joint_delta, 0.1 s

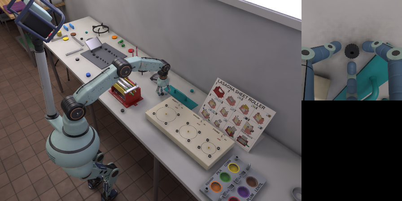R joints 11 52 56 2 64 -6, 631 -125 23, 0 0 -100, 100 -9 0, 41, tips 0 -29 146, 25 15 147, -25 14 147. Torso joints 261. Base. Camera -414 -1021 1250, 52 51 -69, 70 -71 0

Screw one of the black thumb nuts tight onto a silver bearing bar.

R500503503500494500501t500499501i500500500m500500500 B500500500
